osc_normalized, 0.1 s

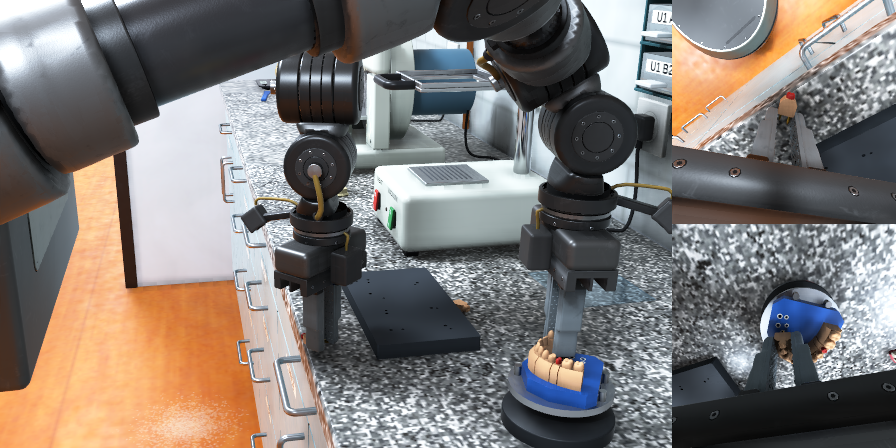R 602 -70 82, -1 1 -100, -14 -99 -1, 17. L 397 100 21, 0 0 -100, 75 66 0, 16. Camera 246 -691 429, 20 93 -32, 98 -21 0

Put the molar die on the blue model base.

[0.000, 0.000, 0.000, 0.000, 0.000, 0.000, 1.00, 0.043, -0.041, 0.044, 0.000, 0.000, 0.000, 1.00]
